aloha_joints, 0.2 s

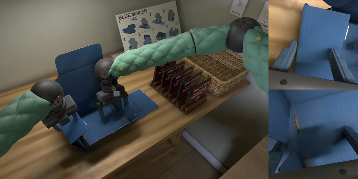R joints 99 31 -117 91 -67 79 -130, 776 -128 17, -32 -1 -95, -3 100 0, 110. L joints 81 42 -83 109 78 -76 68, 774 84 105, 21 -23 -95, -2 -97 23, 59. Torso joints 599. Base. Camera 242 228 751, 57 -48 -67, -59 -80 7
[1.411, 0.729, -1.447, 1.906, 1.353, -1.328, 1.180, 0.53, 1.721, 0.539, -2.037, 1.581, -1.170, 1.381, -2.262, 1.00, 0.599, 0.000, 0.000, 0.000]

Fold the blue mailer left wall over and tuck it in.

[1.387, 0.763, -1.431, 1.908, 1.370, -1.289, 1.144, 0.79, 1.707, 0.535, -2.042, 1.577, -1.172, 1.374, -2.268, 1.00, 0.598, 0.000, 0.000, 0.000]
